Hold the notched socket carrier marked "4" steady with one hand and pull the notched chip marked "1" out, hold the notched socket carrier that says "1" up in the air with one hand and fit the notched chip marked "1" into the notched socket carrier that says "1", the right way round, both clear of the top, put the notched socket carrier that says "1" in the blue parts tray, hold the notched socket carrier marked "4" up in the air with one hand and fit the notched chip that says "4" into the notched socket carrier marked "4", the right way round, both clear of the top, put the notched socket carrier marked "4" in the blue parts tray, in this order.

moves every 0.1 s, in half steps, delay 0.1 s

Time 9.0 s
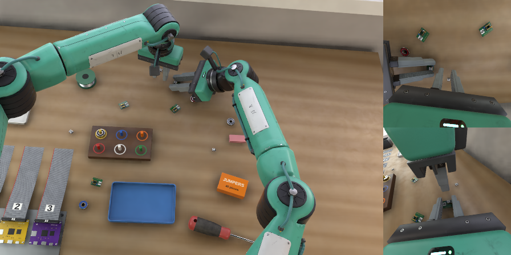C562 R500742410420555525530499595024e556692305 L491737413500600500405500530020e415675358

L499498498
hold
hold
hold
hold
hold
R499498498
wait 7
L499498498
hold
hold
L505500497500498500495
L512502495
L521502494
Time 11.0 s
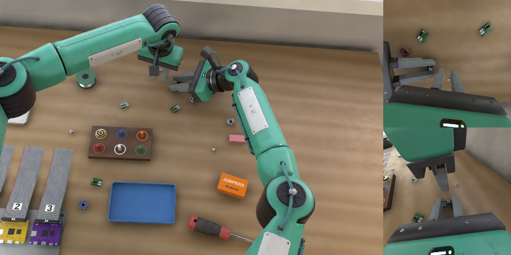C562 R500742410420555525530499595024e556693305 L492738413500600500405500530015e416675358

L525500493500498500500
L528500489500496500500
L526498489
L524498490502496499500
L521498492
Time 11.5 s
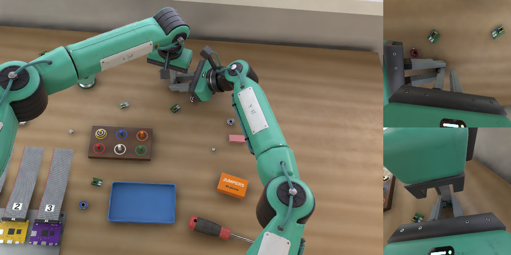C562 R500742410420555525530499595024e556693305 L498738411500600500404500528015e422676357

L515498492
L508500494
L503504497
L501510498
L501508498
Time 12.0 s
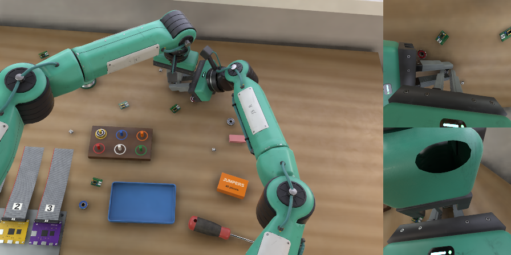C562 R500742410420555525530499595024e556693305 L501739410500600501404500527015e425676356

L499506498
L499502498
hold
L499500498500498500486
hold
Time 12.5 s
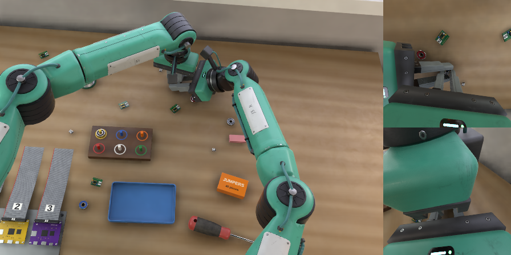C562 R500742410420555525530500595024e556693305 L501740410500600501403500526008e425677356

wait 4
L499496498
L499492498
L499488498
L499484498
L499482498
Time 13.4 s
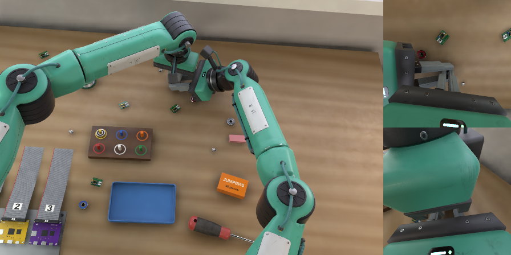C562 R500741410420554525530499595024e556692305 L501739410500600501403500526007e425676356

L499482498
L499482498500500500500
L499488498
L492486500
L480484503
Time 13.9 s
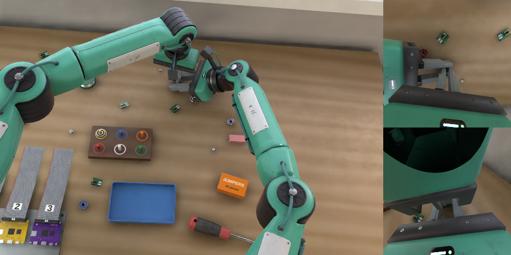C562 R500742410420555526530499595024e556693305 L500735411500600501403500526008e424674356

L465484506
L454486509
L457488510
L466492509
hold
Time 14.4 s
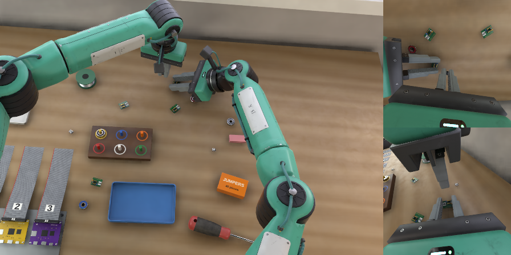C562 R500742410420555525530499595024e556693305 L492733413500600501404500526007e415673358

L494498498
hold
L499498498
R499498496500500500517
hold
hold
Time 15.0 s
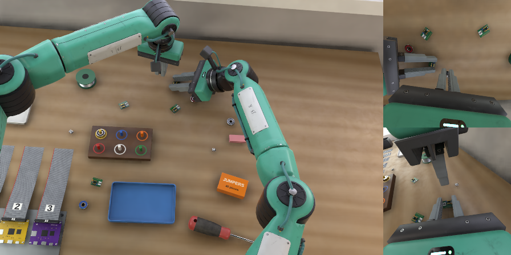C562 R500742410420555525530500595040e556693305 L491733413500600500403500526007e415673358

hold
R499496496 L499496498
R505484491 L494488498500492500500
R508468481 L487478496500482500500
R500452458502506507500 L477464487500470500500
R486442433504512514500 L470456475500460500500
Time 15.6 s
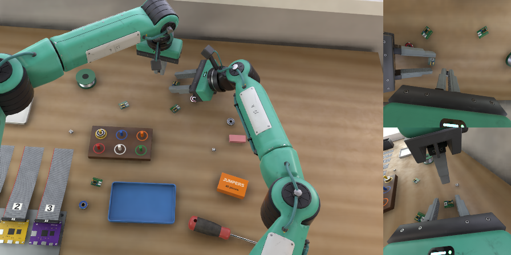C562 R501738408420554526530499595041e564690302 L489730413500600500402500518007e411670359

R474448419510520522500 L467456463500456500500
R463460414514530529500 L470460454501456498500
R454474409515540534500 L472468448499454498500
R449478410514544529500 L473474442498454499500
R443482410514546523500 L476476441498454499500
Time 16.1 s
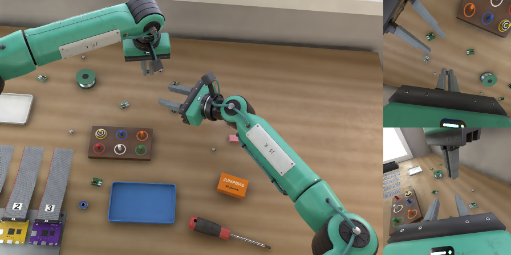C562 R491728385422530555558499582041e588692282 L481720401500600501403500474007e397665360

R441484416511548514500e505410510 L478480441500458500500
R446492420505550506500 L479484444500460500500
R448500420495552496500e445408559 L480486442498458499500e468484495
R442504412488556492500e418432574 L480486434499452498500
R436510406478558489500e391454587 L482484428499450498500
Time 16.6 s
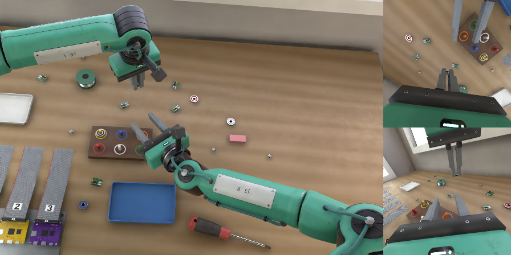C562 R478726366449525582585500552041e580669292 L476716388500600501418500442007e386661358

R432514405474558488500e367482592 L480486425500448500500
R430520404472556490500e351512588 L482488426498448499500
R429526406471556493500 L482490426498448499500
R437532417473556498500 L485492431498450499500
R449538433481554501500 L489494438500454500500
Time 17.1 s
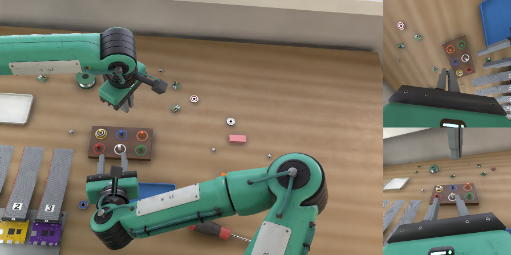C562 R459731341500550587600500500041e544674312 L470713368500600500457500410007e378658357

R465538456489546501500 L495494455500464500500
R480530477496532501500 L498496470500476500500
R493518490499516502500 L501498484500488500500
R499506496499506502500 L500498492500496500500
hold
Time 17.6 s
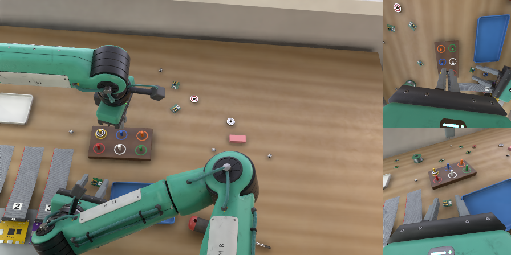C562 R455738335521554582597500476041e529686315 L469713361500600501475501403007e376657356

hold
hold
R500502500
R500506500500502500500
R500510500
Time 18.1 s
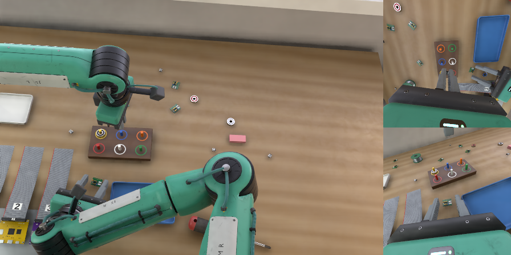C562 R454739335521554581597500475041e529686315 L469713361500600501475501403007e376657356

R498510499500502500500
R498508499502504501500
R500508500
R501506498
R501498498
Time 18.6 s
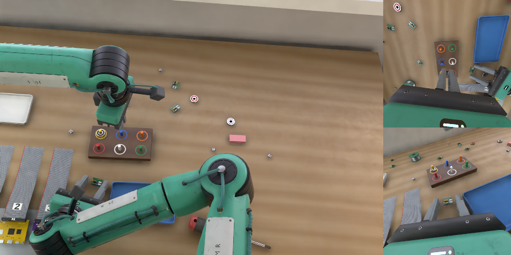C562 R454741335523554581596500473041e527688315 L469713361500600501475501403007e376657356

hold
hold
hold
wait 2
R504498499498498499500
hold
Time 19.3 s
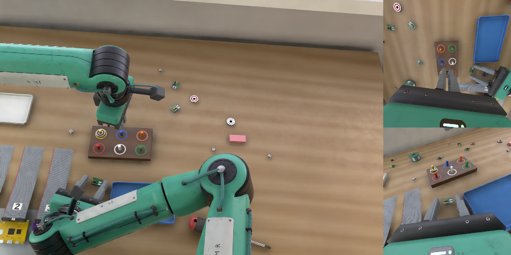C562 R454741335523554581596500473041e527688315 L469713361500600501475501403007e376657356

R504498499
R502498499500498500500
R501498498500498500460
hold
hold
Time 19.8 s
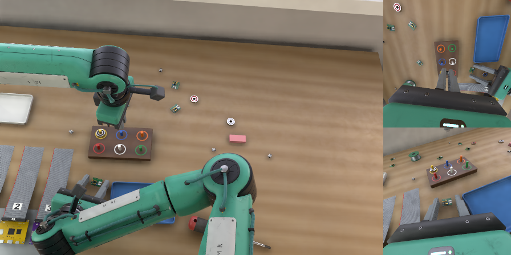C562 R454741335522555581597499474041e528687315 L469713361500600501475501403007e376657356

hold
hold
hold
R502492499 L500500494
R504478499 L498502485
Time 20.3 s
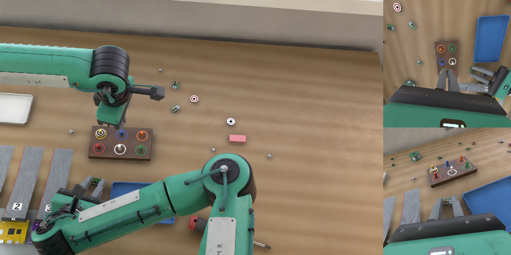C562 R454741336522555581597499474024e528687315 L469713361500600501475501403007e376657356

R512456501 L494506471
R524432505e531440501 L491510454
R535424508e534398497 L489514447e496506499
R538430511e533378493 L489514451e492506500
R533450510500498500500e526396489 L492512464e492508500
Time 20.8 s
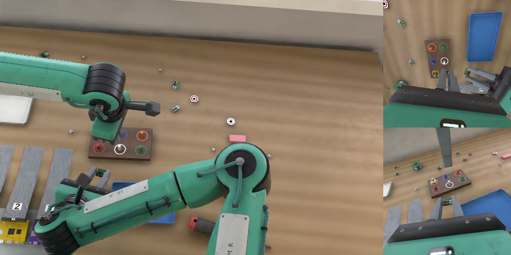C562 R460725338521554581597500475024e534668314 L466716351500600501475501403007e374658356

R525470507e522430488 L495508476e500502500
R516486503e513464491 L500504485e499504502
R508492500 Le504502501
L501498496
hold
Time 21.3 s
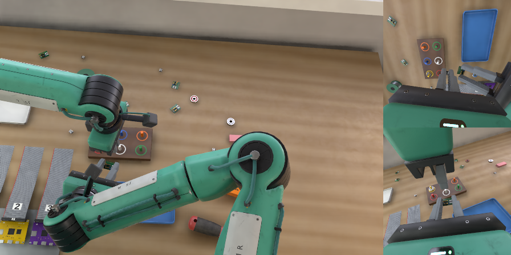C562 R464721339521555581597500475024e537658313 L465717347500600501475501403007e373658356

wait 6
L502498499
R502500499
hold
hold
hold
L501502490
L499504481
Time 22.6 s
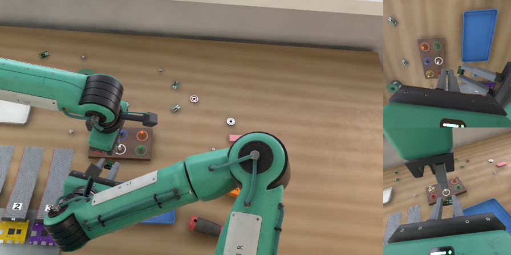C562 R464722339521555581597500475024e537659313 L466717348500600501475501403007e374658356

L499504475
L496502472
L494500469
L494498471
L496498472499500502500
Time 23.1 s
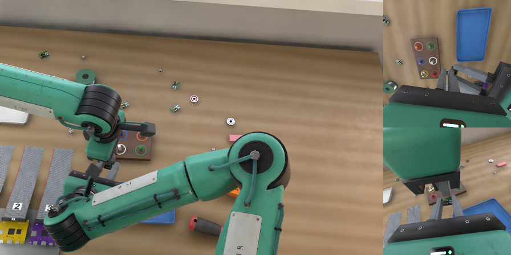C562 R464722339521555581597500475024e537659313 L464719341500600501475501403007e373658356

L495500474
L495500480
R501498496 L498500487
L500500494
L501504496
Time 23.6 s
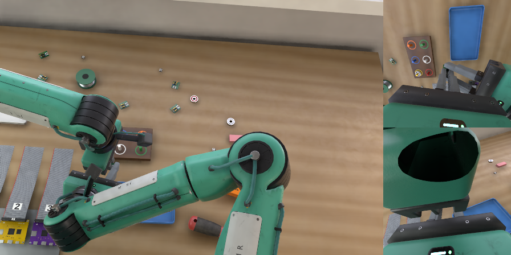C562 R464722339521555581597500475024e537659313 L463719337499600501475500403007e373658356

L501504498
L501504498
L501504496
L501506496
hold
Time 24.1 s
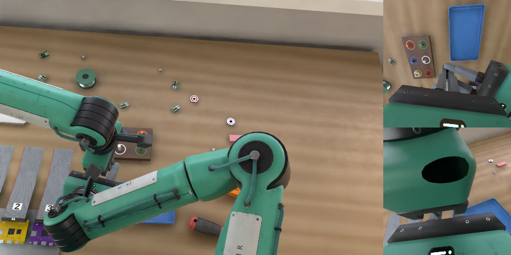C562 R464722339521555581597499476024e537659313 L463720337499600501475500403007e373659356

hold
hold
L501496498
L501492498
L501494496
hold
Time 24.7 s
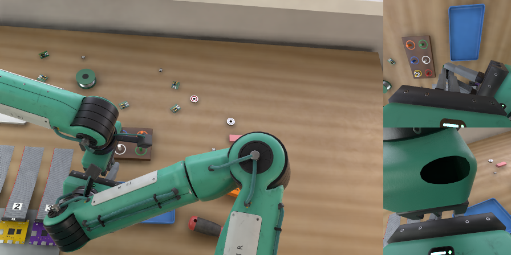C562 R464721339521555581597500475024e537658313 L463719337499600501475500403007e373659356

L501502496
L501504496
L501504498
L501504498
L501504498
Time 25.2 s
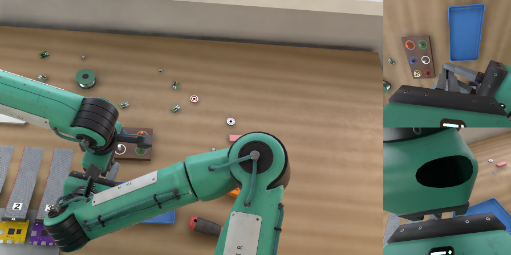C562 R464722339521555581597499476024e537659313 L463720337499600500475500403007e373659356

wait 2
L501498496
L501492498
hold
L499498498
hold
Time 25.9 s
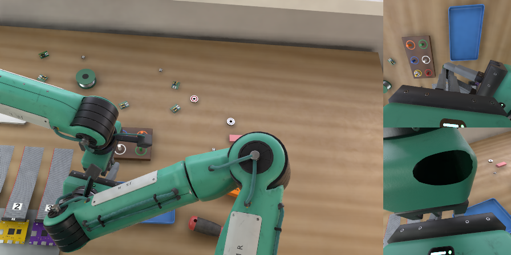C562 R464721339521555581597500475024e537658313 L463719337499600501475500403007e373659356

L501504498
L502504499
L501506498
hold
hold
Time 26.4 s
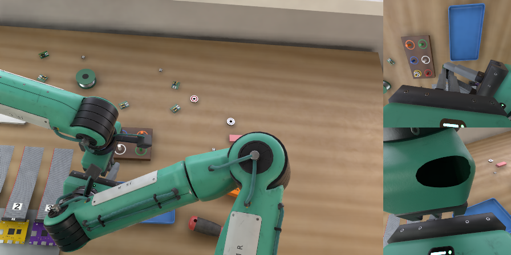C562 R464722339521555581597499476024e537659313 L463720337499600500475500403007e373659356

hold
L501498498
L501492498
hold
L503498497
L503502497
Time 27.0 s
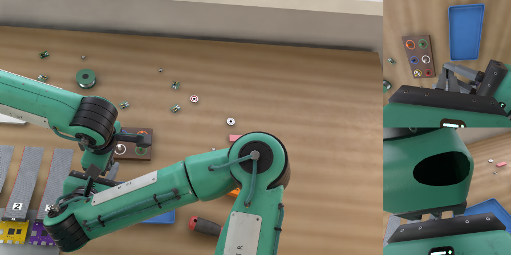C562 R464721339521555581597500475024e537658313 L463719337499600501475500403007e373659356

L502502499
L501504498
L501506498
hold
hold
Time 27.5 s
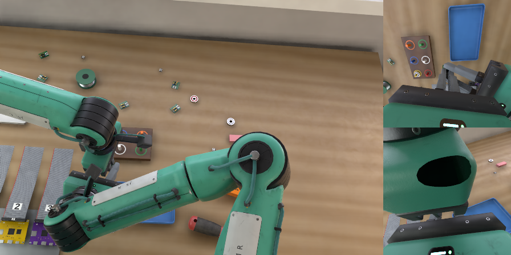C562 R464722339521555581597499476024e537659313 L463720337499600500475500403007e373659356

hold
L501498498
L501492498
hold
L503498497
L503502497
L503502497e502498501
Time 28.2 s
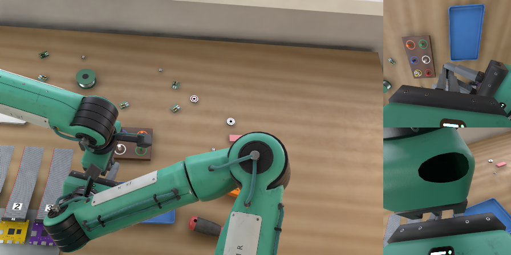C562 R464721339521555581597500475024e537659313 L463720337499600501475500403007e373659356

L501504496e500496500
L501506496
hold
hold
hold
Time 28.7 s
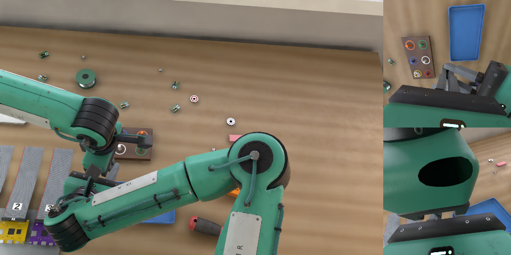C562 R464722339521555581597499475024e537659313 L463720337499600501475500403007e374658356

L501496498
L501492498
L501494496
hold
L501500496
L501504496
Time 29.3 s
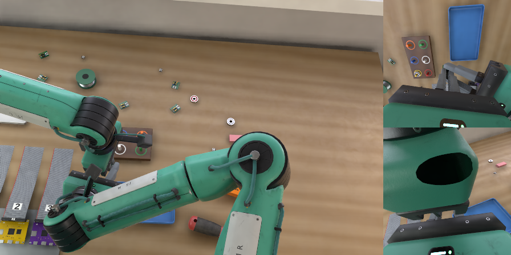C562 R464722339521555581597500475024e537658313 L463720337499600501475500403007e373658356

L501504496
L501506498
hold
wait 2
L501498498
L501492498
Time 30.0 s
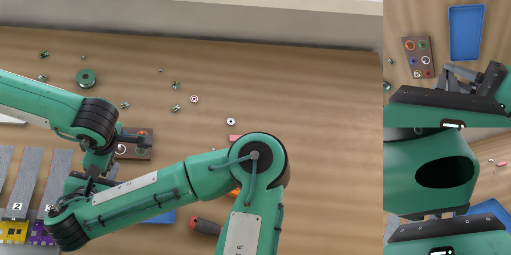C562 R464722339521555581597499476024e537659313 L463720337499600501475500403007e373658356

hold
L503498497
L503502497
L503502497
L501504498
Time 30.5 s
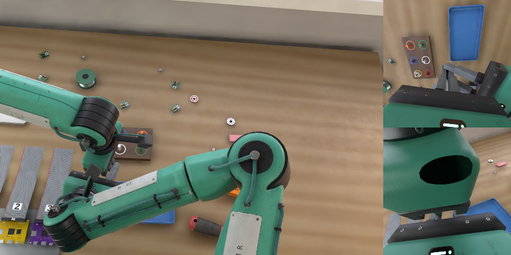C562 R464722339521555581597500475024e537659313 L463720337499600501475500403007e374658356

L501506498
hold
hold
hold
L501498496
L499492498
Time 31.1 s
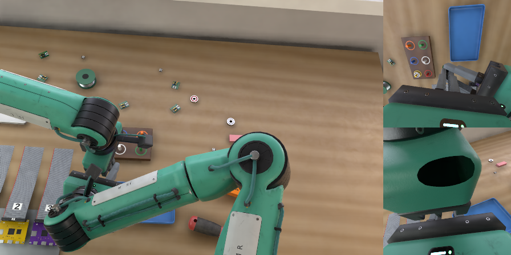C562 R464722339521555581597500475024e537659313 L463720337499600501475500403007e374658356

hold
L499498498
hold
L501502498
L501504498
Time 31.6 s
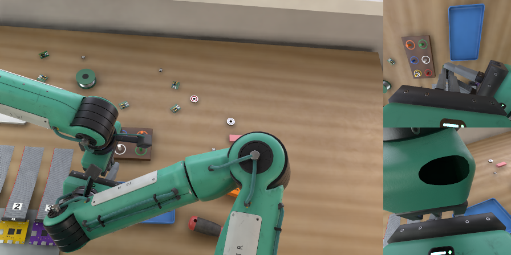C562 R464722339521555581597500475024e537658313 L463720337499600500475500403007e373658356

L501506498
hold
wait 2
L501498498
L499492498
hold
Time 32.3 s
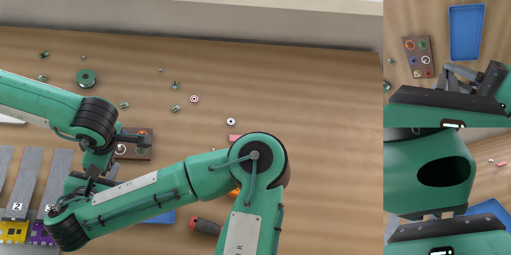C562 R464722339521555581597500475024e537659313 L463720337499600500475500403007e373658356

L501498498
L501502498
L501504498
L501504498
L501504498
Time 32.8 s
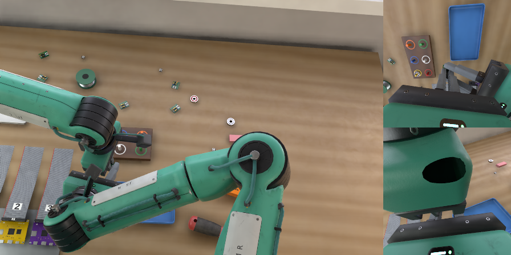C562 R464722339521555581597500476024e537659313 L463720337499600500475500403007e373659356

L501504498
hold
hold
L501506498
L501512498
L501516498
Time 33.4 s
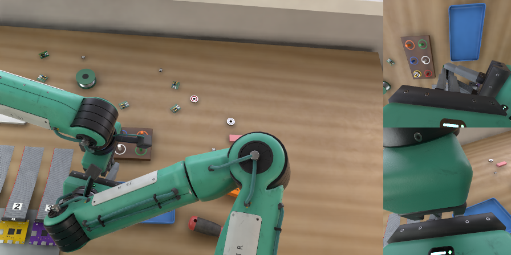C562 R464722339521555581597499476024e537659313 L463721337499600500475500403007e373659356

L499516498
L499516498
hold
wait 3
L499506498
L499498496
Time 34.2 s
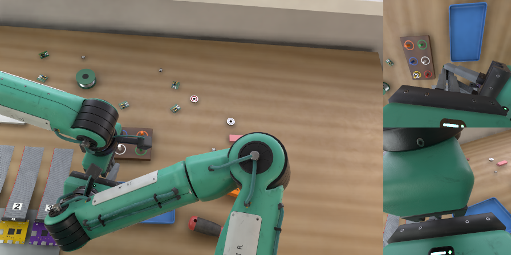C562 R464723339521556580597499476024e537659313 L463722337500600501475500403007e373660356

L499494496
L499492496
L501492498
L501492498
hold
